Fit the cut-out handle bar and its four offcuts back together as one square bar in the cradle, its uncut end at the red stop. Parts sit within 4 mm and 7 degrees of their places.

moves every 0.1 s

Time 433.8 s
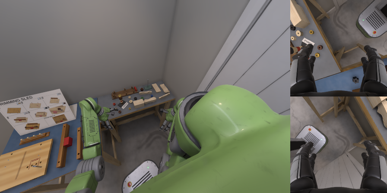C550 R532673334468594512520495598126t518426647i518574647m482574647r482426647e524633258 L433673337525595517486521403126t518574647i518426647m482426647r482574647e437636256

R500499499 L500499499
R504498500501498500500t500506500i500494500m500494500r500506500 L498498496501502501500
R510497502503495499500t500512500i500489500m500489500r500511500 L495496492503505503500
R516495503506491498500t500511500i500489500m500489500r500511500 L493494488505509505500
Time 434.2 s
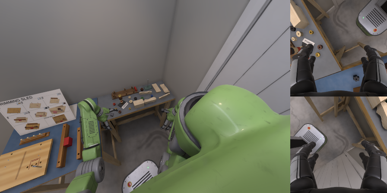C550 R534672335469594513515492599113t518435647i518565647m482565647r482435647e524633259 L432672336523596518481523405126t518574647i518426647m482426647r482574647e437637254

R520494505509486497500t500509499i500490499m500490499r500510499 L492493486507513507500
R524491507511482495500t500506500i500489500m500489500r500511500 L489492483508518510500
R527489510514479494500t500505500i500489500m500489500r500511500 L487491481510521512500
R527485513515477493500t500505500i500488500m500488500r500512500 L487490480511523513500
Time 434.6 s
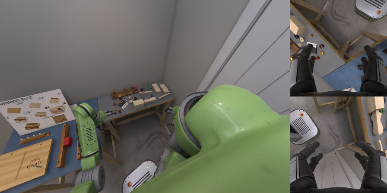C550 R544668339470593521488475596092t518444647i518552647m482552647r482448647e525632263 L427668329515595526454530417126t518574647i518426647m482426647r482574647e438640247

R525482516516476492500t500507500i500491500m500491500r500509500 L487490479510523515500
R520479518515476491500t500508500i500496500m500496500r500504500 L486490479509522516500
R515476519515476491500t500508500i500497500m500497500r500503500 L486490479509522516500
R510474520514477490500t500501500i500493500m500493500r500507500 L486490479508523516500
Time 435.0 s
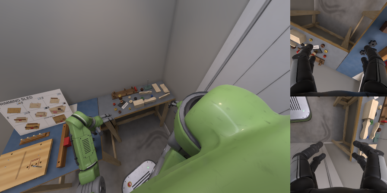C550 R552659348472591530453460578075t518453647i518545647m482545647r482455647e528630269 L421664321504593536424526441126t518574647i518426647m482426647r482574647e440644237

R506473521513477490500t500510500i500477497m500477497r500523497 L486490479506523517500
R502472522513476489500t500502500i500501500m500501500r500499500 L486490479505522518500
R499471523512476489500t500502500i500507500m500507500r500493500 L486490479504522518500
R496471523511476488500 L485489478502522518500
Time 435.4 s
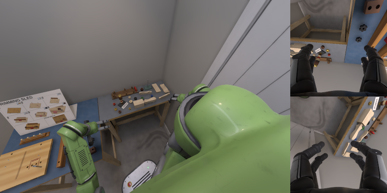C550 R553648358475589537424458550068t518457647i518541647m482541647r482459647e532627275 L415660313494590543405508471126t518574647i518426647m482426647r482574647e443646228

R494471523510476488500 L485489478501522518500
R491472523509476487500 L485489478499523519500
R487474523508476487500 L485490478497523519500
R481478523506475487500e502484517 L485489478496523518500e501499493
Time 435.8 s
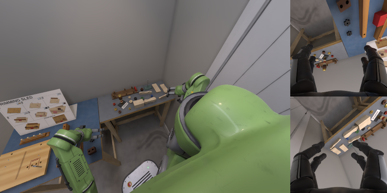C550 R548637368478589539406470515071t518456647i518543646m482543646r482457646e535622283 L408656305485588545402481503126t518574647i518426647m482426647r482574647e445646221

R476482522505475487500 L485489478495522517500e502499493
R471489519505475487500 L485489479493522517500
R467497515505475488500e494502513 L485490479492523517500
R464505510504474488500 L485490478491523516500
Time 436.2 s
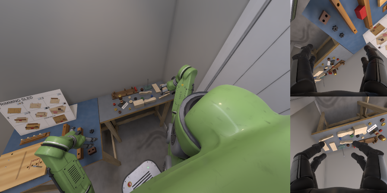C550 R536635376481591537403488478071t518456647i518543646m482543646r482456646e534619289 L402652296479588543415461537126t518574647i518426647m482426647r482574647e446646218

R464509506504474488500 L485489478491522516500
R468512502503478490500 L485489478490522516500
R475511500503484492500 L485489478490523516500
R482508499502490495500 L486490480491520513500
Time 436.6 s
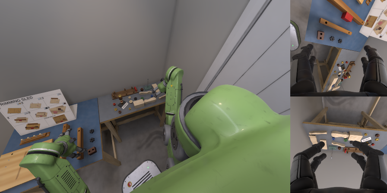C550 R524640377484592535413503451071t518456647i518544646m482543646r482456646e531621289 L395647287472588539442452566126t518574647i518426647m482426647r482574647e446643216

R489506498501494498500 L488491484493515510500
R494503499501497500500 L492494488496510507500
L494495491498506504500
L497497494499502502500
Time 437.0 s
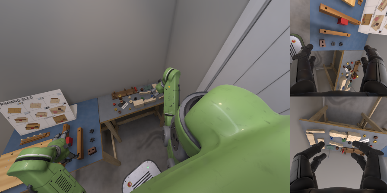C550 R521641377483592535415504448071t518456647i518544646m482543646r482456646e530622289 L392645283470587538455452575126t518574647i518426647m482426647r482574647e447642215

hold
hold
L500500499500500500500
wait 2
R501499497
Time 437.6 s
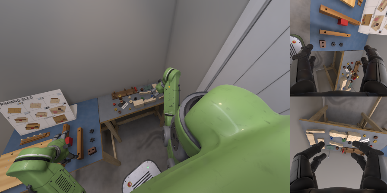C550 R521641377483592535415504448071t518456647i518544646m482543646r482456646e530622288 L392645283470588538455452576126t518574647i518426647m482426647r482574647e447642215

hold
hold
hold
R500499499 B501500500
B506498498
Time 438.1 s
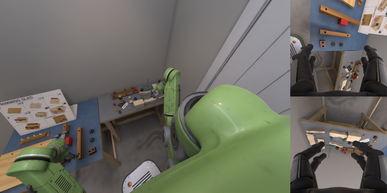C550 R521641377483592535415504448071t518456647i518544646m482543646r482456646e530622288 L392645283470587538455452575126t518574647i518426647m482426647r482574647e447642215

B514494494
B525489490
B534485487
B543482484
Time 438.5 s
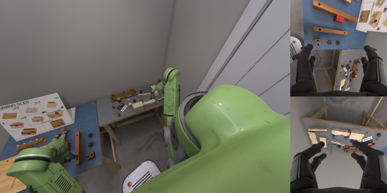C550 R521640378483592536415504448071t518456647i518544646m482543646r482456646e529622291 L391645284469587538455451575126t518574647i518426647m482426647r482574647e446642218

B549479481
B554477479
B557475478
B558475478
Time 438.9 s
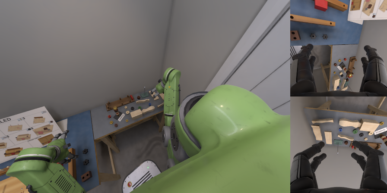C550 R522641377483592535415504448071t518456647i518544646m482543646r482456646e530622288 L392645283470587538455452575126t518574647i518426647m482426647r482574647e447642215

B557475478
B554477479
B550478480
B544481483
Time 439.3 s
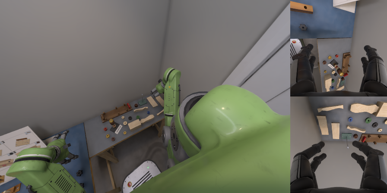C550 R522641377483592535415504448071t518456647i518544646m482543646r482456646e530622287 L392645283470588538455452576126t518574647i518426647m482426647r482574647e447642214

B537485486
B528489490
B517493493
B507497497
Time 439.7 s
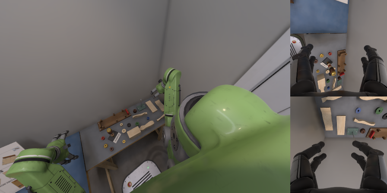C551 R522641376483592535415504448071t518456647i518543646m482543646r482456646e530622286 L392645282470588537455452576126t518574647i518426647m482426647r482574647e448642212

hold
hold
hold
hold
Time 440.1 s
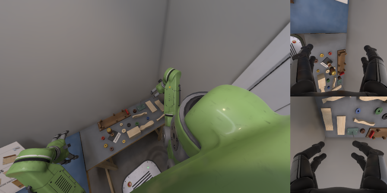C550 R522641377483592536415504448071t518456647i518544646m482543646r482456646e529622289 L392645283469587538455452575126t518574647i518426647m482426647r482574647e447642216

hold
hold
hold
hold
